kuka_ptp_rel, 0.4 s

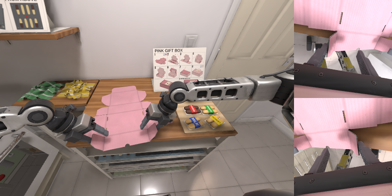R joints 84 48 -100 120 89 -55 68, 359 -71 68, -1 45 -89, 3 -89 -45, 70. L joints 81 65 -98 124 92 -56 57, 351 154 68, 2 -45 -89, 3 -89 45, 70. Torso joints 443. Base. Head -10 42. Camera 122 -14 463, 73 -13 -67, -17 -98 0

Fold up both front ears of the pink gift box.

R: PTP_REL {A1 -0.69, A2 -5.46, A3 0.83, A4 -1.13, A5 -2.17, A6 0.70, A7 4.95}
R: GRIP(31.2)
L: PTP_REL {A1 -0.60, A2 -5.24, A3 0.66, A4 0.40, A5 -3.10, A6 1.10, A7 6.90}
L: GRIP(35.3)
